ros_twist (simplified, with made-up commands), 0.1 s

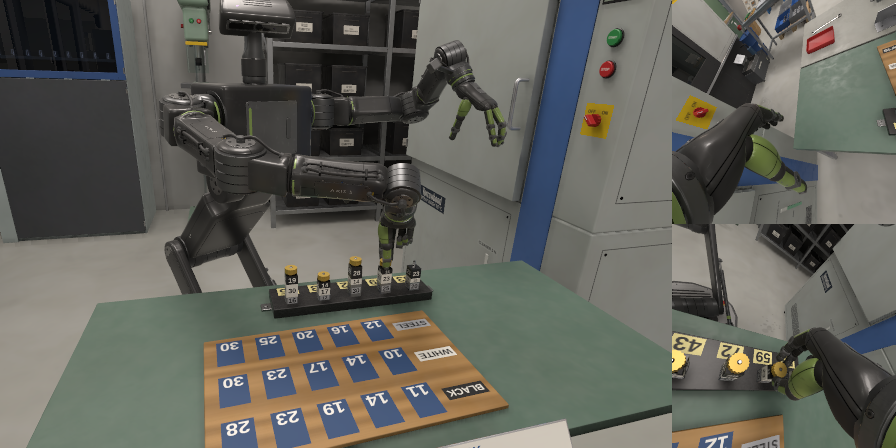R 503 -1 101, 0 1 -100, -61 79 1, 23, tips 15 28 124, 24 67 125, 7 64 125, -10 40 66, -21 39 60. L 502 330 336, 0 0 -100, -100 0 0, 96, tips 15 12 123, 21 -106 124, 4 -106 125, -13 -107 122, -28 -104 102. Base. Camera 994 -674 480, -65 68 -34, 71 70 3

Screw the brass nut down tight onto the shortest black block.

right_twist: {linear: {x: -0.003, y: 0.004, z: -0.001}, angular: {x: 0.01, y: -0.02, z: -0.22}}
right_gripper: {position: 0.006}
right_thumb: {thumb_x: 0.005, thumb_y: 0.054, thumb_z: -0.014}
right_index: {index_x: -0.005, index_y: -0.026, index_z: -0.006}
right_middle: {middle_x: -0.001, middle_y: -0.026, middle_z: -0.012}
right_ring: {ring_x: 0.000, ring_y: -0.001, ring_z: -0.020}
right_little: {little_x: -0.002, little_y: 0.001, little_z: -0.020}
left_twist: {linear: {x: 0.000, y: 0.000, z: 0.000}, angular: {x: 0.00, y: 0.00, z: 0.00}}
left_gripper: {position: 0.096}
left_thumb: {thumb_x: 0.000, thumb_y: 0.000, thumb_z: 0.000}
left_index: {index_x: 0.000, index_y: 0.000, index_z: 0.000}
left_middle: {middle_x: 0.000, middle_y: 0.000, middle_z: 0.000}
left_ring: {ring_x: 0.000, ring_y: 0.000, ring_z: 0.000}
left_little: {little_x: 0.000, little_y: 0.000, little_z: 0.000}
cmd_vel: {linear: {x: 0.000, y: 0.000}, angular: {z: 0.00}}
